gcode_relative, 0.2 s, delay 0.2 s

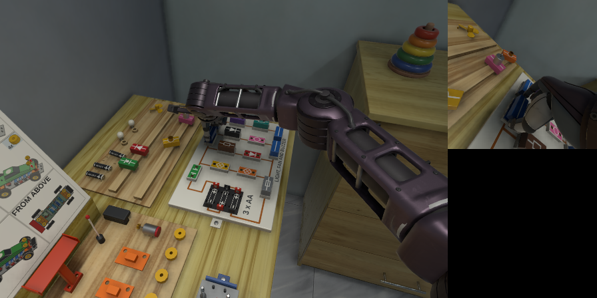R 417 -656 46, -1 1 -100, -15 -99 -1, 28, tips 13 12 104, 12 65 105, 6 38 52, -9 36 47, -18 35 42. Base. Camera 324 -57 568, 7 -71 -70, -99 -11 2

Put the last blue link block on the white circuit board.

G91 G1 X0.7 Y-0.2 Z-2.0 A0.0 B0.0 C0.0 S12.2
